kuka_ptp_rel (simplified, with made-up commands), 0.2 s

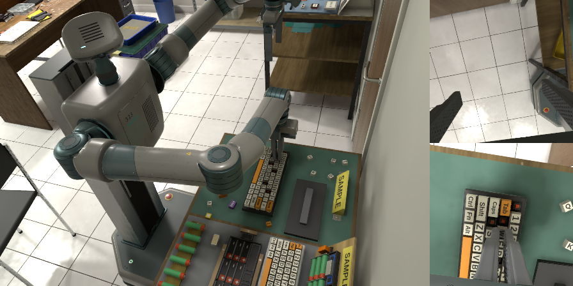R joints 93 -3 -95 84 -87 86 -5, 553 146 51, 1 -1 -100, 100 4 1, 8. L joints 124 78 -95 109 107 -114 35, 444 505 268, 0 0 -100, 0 -100 0, 128. Torso joints 601. Base. Camera 768 -665 972, -35 62 -70, 92 38 -13

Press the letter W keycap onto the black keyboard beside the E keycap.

R: PTP_REL {A1 -0.07, A2 0.04, A3 -0.05, A4 0.04, A5 -0.06, A6 -0.08, A7 0.01}
R: GRIP(7.6)
L: PTP_REL {A1 0.01, A2 -0.06, A3 0.00, A4 0.02, A5 0.02, A6 0.00, A7 0.07}
